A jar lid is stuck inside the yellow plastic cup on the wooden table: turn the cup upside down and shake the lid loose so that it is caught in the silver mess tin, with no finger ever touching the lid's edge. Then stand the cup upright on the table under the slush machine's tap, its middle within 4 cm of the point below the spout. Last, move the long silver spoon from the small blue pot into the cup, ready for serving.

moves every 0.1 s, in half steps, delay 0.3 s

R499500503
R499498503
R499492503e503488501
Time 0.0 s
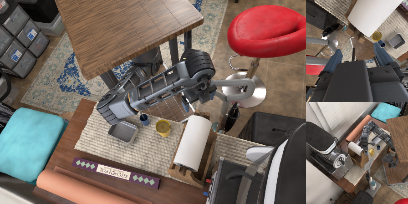C563 R512682335501600500410500457094e434668329

R499484503e503478501
R499476503e501470502
R498468501e501462502
R500460500e503456501
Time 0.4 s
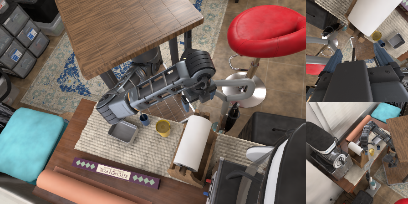C563 R512680335501600500410500457094e434666329

R501452502e505450502
R499446503e506448504
R499452503e503452503
R499458503e503454501
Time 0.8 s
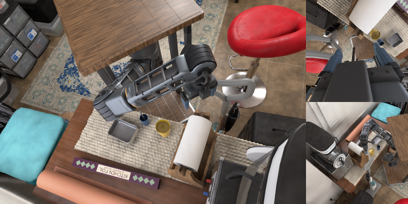C563 R512671335501600500410500457094e434658329

R499460503e503454501
R499456503e503452501
R499456503e503452501
R499458503e503452501
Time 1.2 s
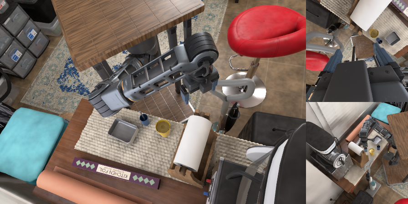C563 R512661335501600500410500457094e434648329

R499458503e501452502
R499458503e501452502
R499458503e503452501
R499456503e503452501
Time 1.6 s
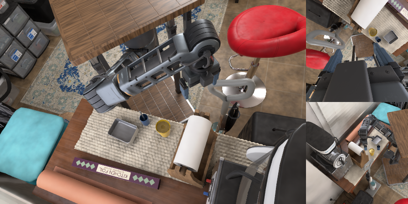C563 R512651335501600500410500457094e434638329

R499458503e503452501
R499458503e503452501
R499456503e503450501
R499456503e503450501
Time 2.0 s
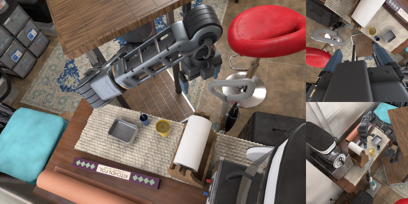C563 R512642335501600500410500457094e434629329

R499454503e503450503
R499458503e503452503
R499460503e503456501
R499458503e503454501
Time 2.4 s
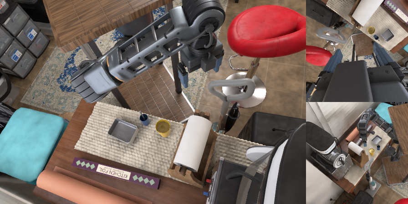C563 R512632335501600500410500457094e434619329

R499458503e503454501
R500460504e503454501
R499456503e503452503
R499458503e503454503
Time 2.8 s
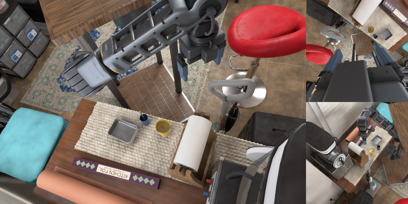C563 R512623335501600500410500457094e434610329

R499462503e503458501
R499466503e502460499
R499470503e499460498
R499480503e500468500
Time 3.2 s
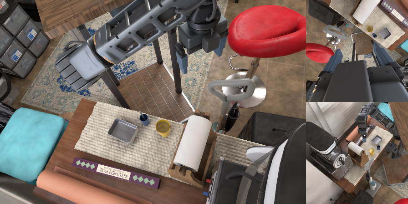C563 R512614335501600500410500457094e434601329

R499490503e501480502
R499496503e503490501
hold
hold
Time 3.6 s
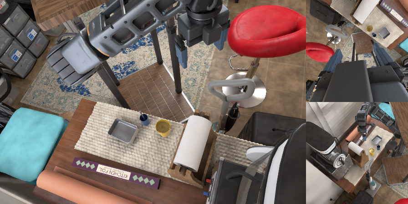C563 R512610335501600500410500457094e434596329

hold
R505494502503498486500
R509492501507498469500
R508490499509496456500
R508490499508494450500
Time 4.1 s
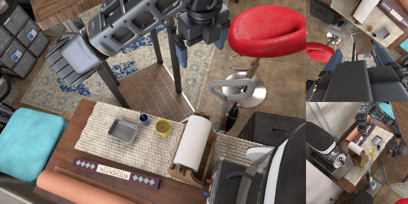C563 R512609335501600500410501457094e433596328

R505490496509494445500
R500492494507496446500
R490494491504496445500
R485498489502496444500
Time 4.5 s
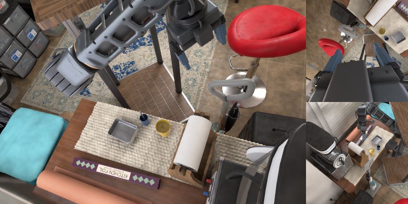C563 R514607334533594506417533455094e423611324

R477504485502498444500e448622503
R469508482500498444500
R462514478498502445500
R454520475498504445500
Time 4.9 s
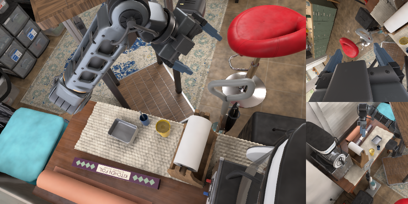C563 R512606331568573510438564454094e412636323

R446528471499506447500
R441536469501510446500
R438546468503516447500
R439552470506518448500
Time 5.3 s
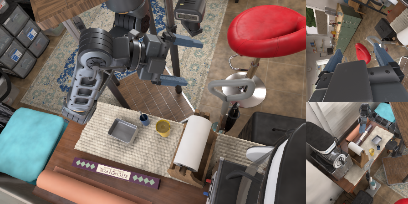C563 R503610325591540507468583454094e405670330

R447558473508522450500e531656597
R456560476512524453500
R466562479516524453500
R474564482519524454500
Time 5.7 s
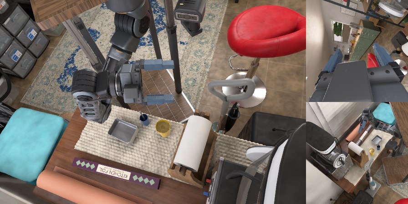C563 R490620318600502496496591458094e409707349

R480568486519524454500
R483572489519524454500
R487576494517526455500
R490578495518526457500
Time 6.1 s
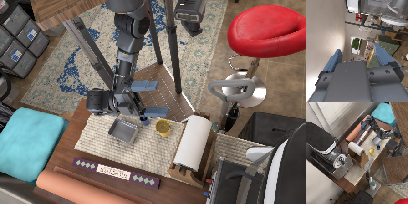C563 R483634313592470476521592467094e427734374

R489586500517528459500
R488592502515532462500
R485600506516536464500
R482604509518538468500e620474640
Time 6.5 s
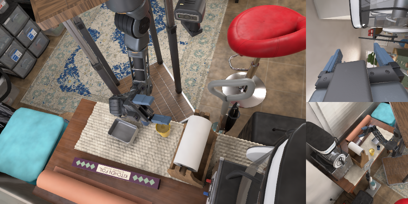C563 R480650311572447455545585472094e453746405

R478608515522540472500
R476610520525542475500
R477612530527540475500
R479610536529536474500
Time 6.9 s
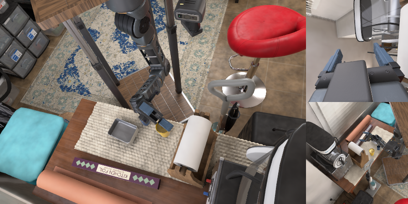C563 R477672313542439433557575468094e479741436

R482606543532530471500
R485606551535526467500
R491604555533520464500
R495602560532516460500
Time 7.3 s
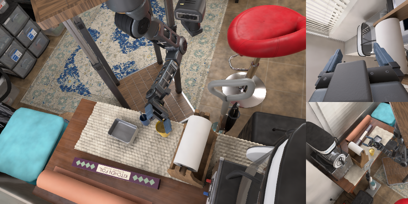C563 R473695320510450414561571466094e503724456

R501598564530512456500
R504598567530510454500
R507596568527510453500
R509596569526510451500
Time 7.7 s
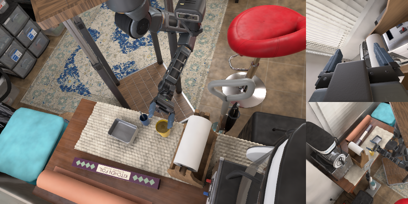C563 R472717333487473405575560472094e519704466

R512596570524510450500
R512596570524512450500
R513598568523512453500
R514600563521512455500
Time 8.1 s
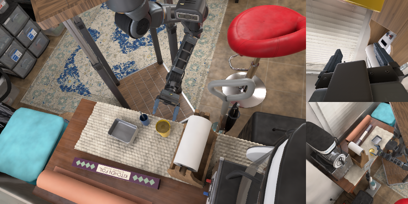C563 R474737347475499403590535476094e524690473

R510590548518510463500
R504576528511508474500
R501548513506504487500
R497518503502500495500
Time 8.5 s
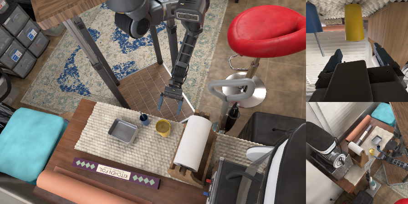C563 R478758362470523408595507471094e524685476

R498504501
hold
R498502501500500500497
R491510487
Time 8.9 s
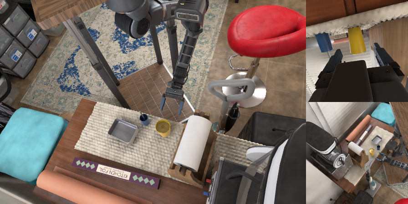C563 R478766364470529409595500469094e523688476

R484522470
R477532451500500500497
R474538439
R472534434500500500497
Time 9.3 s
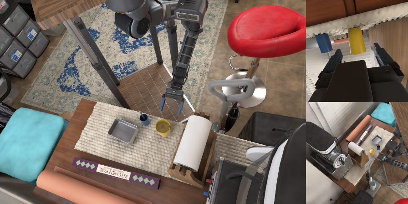C563 R477767362470529409595500469091e522691474

R474526437
R480516448502500499497
R485510461
R489506472500500500497
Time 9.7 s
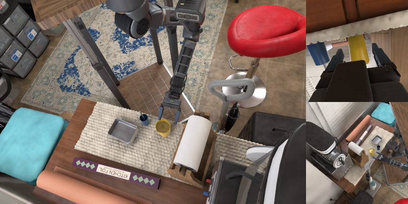C563 R472774349470529409595500468085e517705467

R491504478
R494500485500500500497
hold
R498500501
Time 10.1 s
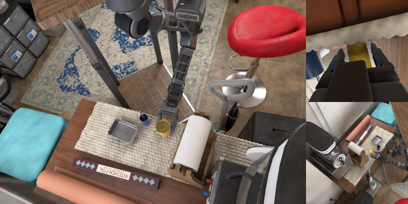C563 R469776341469529409595500468079e514711463

R498502501499500498497
hold
R499502503500500500497
hold
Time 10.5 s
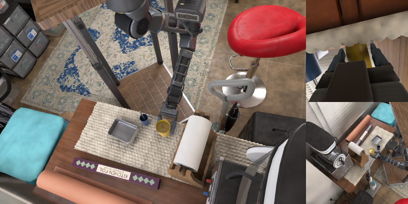C563 R468776339469529409595500468073e513712463

R498500501500500500497
hold
R498500501500500500497
hold
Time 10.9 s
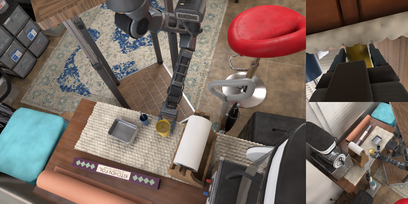C563 R468776339469529409595500468067e513712463

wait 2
R500502500
R500500500
R497480499501498502500
R494452496500498506500
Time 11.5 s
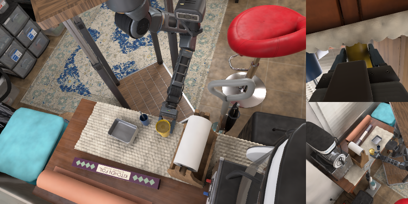C563 R468776339469529409595500468065e513712463

R484424487504498516500
R475408475506498526500
R465400464508498538500
R459404460510498548500e463530497
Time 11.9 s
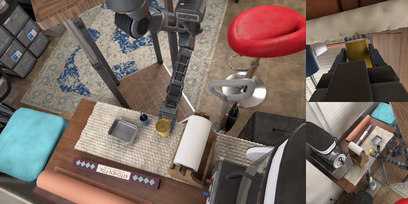C563 R468769338469529409595504469065e511711467

R451408457513500555500e453544484
R446414454516500558500e440558472
R442420456519502559500
R443426458520504559500
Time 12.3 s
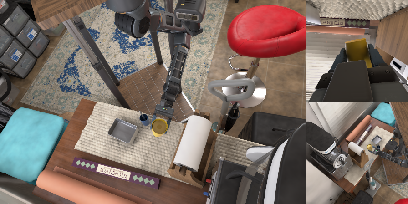C563 R460748330463525411590534472065e502717467

R441434463522506558500
R440440465523508560500
R438448472525510559500
R438450477528512556500
